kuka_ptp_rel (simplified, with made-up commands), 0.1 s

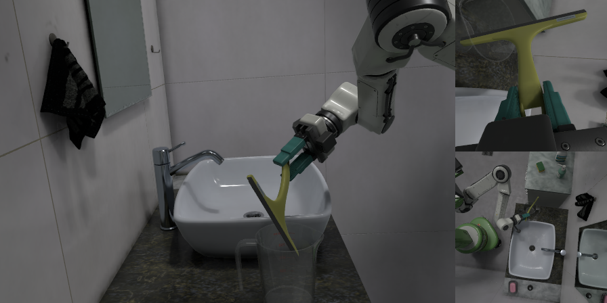R joints 4 115 121 146 135 104 -64, 679 -305 250, 86 -9 -50, 51 4 86, 34. Torso joints 401. Camera 1248 265 505, -57 -78 -26, -79 61 -7

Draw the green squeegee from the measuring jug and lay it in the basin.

PTP_REL {A1 1.88, A2 1.24, A3 -1.16, A4 -1.28, A5 -3.14, A6 0.76, A7 3.65}
GRIP(28.2)
